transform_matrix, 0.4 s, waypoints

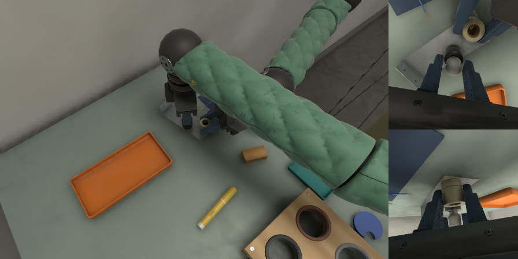R 760 80 23, 68 -8 -73, 11 99 0, 30. L 810 63 54, 0 0 -100, 0 100 0, 30. Camera 813 428 586, -3 -51 -86, -100 9 -1
right matrix: -0.725 0.113 0.679 0.760 0.082 0.994 -0.078 0.080 -0.683 -0.001 -0.730 0.023; gripper: 0.030
left matrix: -1.000 -0.004 0.000 0.810 -0.004 1.000 -0.004 0.063 0.000 -0.004 -1.000 0.054; gripper: 0.030

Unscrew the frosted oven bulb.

right matrix: -0.725 0.113 0.679 0.761 0.080 0.994 -0.080 0.080 -0.684 -0.003 -0.730 0.022; gripper: 0.000
left matrix: -0.601 0.799 -0.002 0.810 0.799 0.601 -0.005 0.063 -0.003 -0.004 -1.000 0.055
